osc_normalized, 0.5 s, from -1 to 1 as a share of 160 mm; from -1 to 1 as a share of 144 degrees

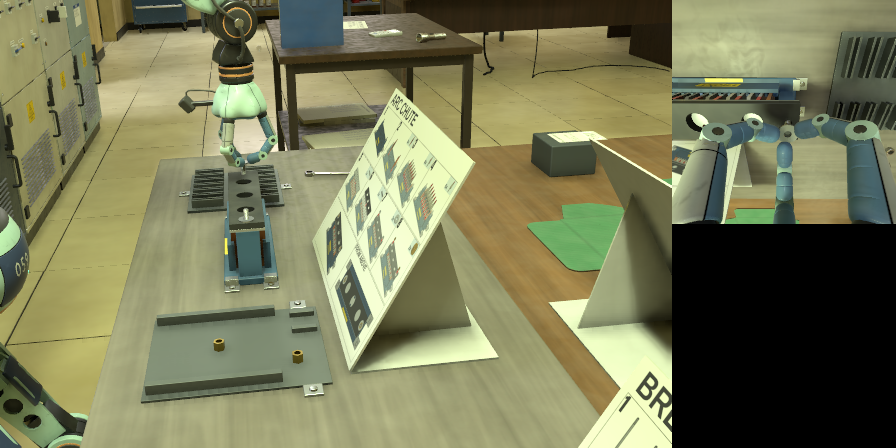R 455 98 122, 1 0 -100, 50 87 0, 17, tips 0 -14 133, 19 10 133, -11 7 132. Base. Camera 448 -1238 530, 12 92 -37, 99 -14 -3

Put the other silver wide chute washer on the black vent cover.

[0.002, 0.000, -0.038, 0.000, 0.000, 0.000, 0.98, 0.000, 0.000, 0.000, 0.000, 0.000, 0.000, 0.000, 0.000, 0.000, 0.000, 0.000, 0.000]
